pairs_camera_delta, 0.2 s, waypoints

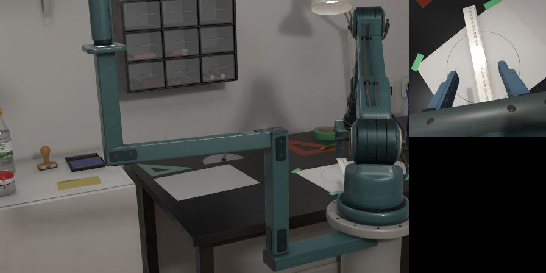R 452 43 1743, 9 63 77, 99 -3 -10, 64. Camera 630, -5 -96 -27

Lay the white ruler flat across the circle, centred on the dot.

position x=-3 y=-10 z=-20 rotation rx=-0.2 ry=+0.0 rz=+0.1
